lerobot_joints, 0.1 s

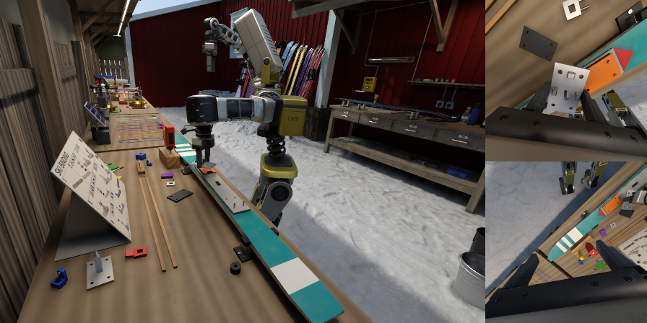R joints 161 38 -123 90 -38 108 -136, 342 -215 517, 0 0 -100, 0 100 0, 110. L joints 95 49 -107 133 -96 78 -114, 309 159 136, 0 0 -100, -31 -95 0, 57. Torso joints 459. Base. Camera 119 1106 515, 2 -93 -36, -100 -4 6
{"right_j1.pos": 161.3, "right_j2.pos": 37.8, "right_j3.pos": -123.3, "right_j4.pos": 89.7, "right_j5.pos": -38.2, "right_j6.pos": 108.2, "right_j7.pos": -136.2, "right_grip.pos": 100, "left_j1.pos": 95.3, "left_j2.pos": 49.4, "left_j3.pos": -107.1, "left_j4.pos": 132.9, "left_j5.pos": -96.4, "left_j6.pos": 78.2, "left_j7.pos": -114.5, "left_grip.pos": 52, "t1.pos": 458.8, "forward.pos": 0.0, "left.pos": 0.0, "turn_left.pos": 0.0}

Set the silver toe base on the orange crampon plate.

{"right_j1.pos": 161.2, "right_j2.pos": 37.9, "right_j3.pos": -123.4, "right_j4.pos": 89.9, "right_j5.pos": -38.2, "right_j6.pos": 108.1, "right_j7.pos": -136.2, "right_grip.pos": 100, "left_j1.pos": 95.4, "left_j2.pos": 40.7, "left_j3.pos": -106.7, "left_j4.pos": 129.1, "left_j5.pos": -95.4, "left_j6.pos": 77.0, "left_j7.pos": -127.8, "left_grip.pos": 43, "t1.pos": 459.9, "forward.pos": 0.0, "left.pos": 0.0, "turn_left.pos": 0.0}
